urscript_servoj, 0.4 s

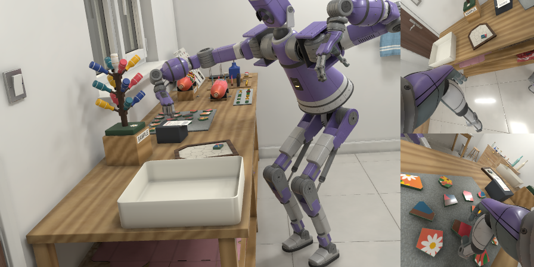R joints 103 67 -82 55 121 -83 -103, 486 -472 27, -1 -10 -100, 9 99 -10, 26, tips 16 18 107, 17 74 108, 6 44 74, -10 40 66. L joints 101 134 -43 134 116 -79 -4, 231 412 285, -27 18 -94, -94 16 30, 96, tips 15 12 123, 21 -106 124, 4 -106 125, -12 -107 122. Torso joints 318. Base. Camera 1460 1577 560, -47 -84 -27, -85 51 -11
servoj([1.8041, 1.1675, -1.4238, 0.9547, 2.1113, -1.4445, -1.7998]) # right
rq_move(187) # right
set_thumb([0.016, 0.018, 0.107]) # right
set_index([0.017, 0.074, 0.108]) # right
set_middle([0.006, 0.044, 0.074]) # right
set_ring([-0.010, 0.040, 0.066]) # right
servoj([1.7550, 2.3357, -0.7460, 2.3417, 2.0319, -1.3868, -0.0666]) # left
rq_move(0) # left
set_thumb([0.015, 0.012, 0.123]) # left
set_index([0.021, -0.106, 0.124]) # left
set_middle([0.004, -0.106, 0.125]) # left
set_ring([-0.012, -0.107, 0.122]) # left
set_torso([0.318])
set_base([0.000, 0.000, 0.0000])

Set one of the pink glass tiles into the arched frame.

servoj([1.7635, 1.1698, -1.4208, 0.9638, 2.1196, -1.4151, -1.8227]) # right
rq_move(186) # right
set_thumb([0.017, 0.018, 0.107]) # right
set_middle([0.006, 0.043, 0.073]) # right
set_ring([-0.010, 0.040, 0.065]) # right
